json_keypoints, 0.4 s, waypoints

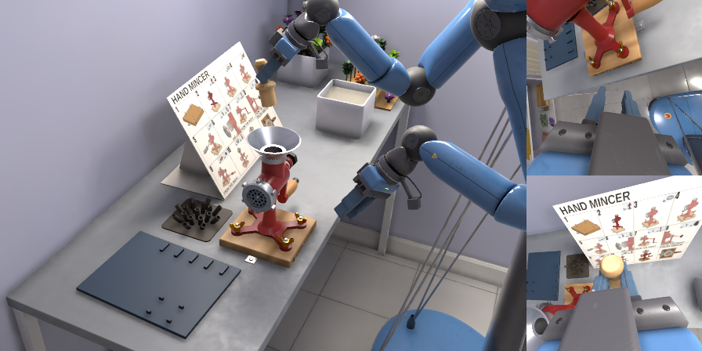R 607 32 302, 59 10 -80, 9 -99 -6, 23. L 311 226 106, 55 29 -79, -33 -79 -52, 32. Base. Camera 45 1263 901, 35 -76 -55, -91 -42 1
{"right": {"points": [536.7, 20.4, 398.6, 605.1, 53.6, 303.3, 608.8, 11.1, 300.8]}, "left": {"points": [245.9, 191.7, 200.7, 302.7, 206.0, 92.8, 320.1, 246.7, 119.8]}, "base": [0.0, 0.0, 0.000]}

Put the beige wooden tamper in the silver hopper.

{"right": {"points": [512.5, 80.2, 439.9, 565.8, 139.2, 349.5, 577.6, 122.2, 347.7]}, "left": {"points": [245.7, 191.5, 201.1, 302.5, 205.8, 93.2, 319.9, 246.5, 120.2]}, "base": [0.0, 0.1, 0.000]}
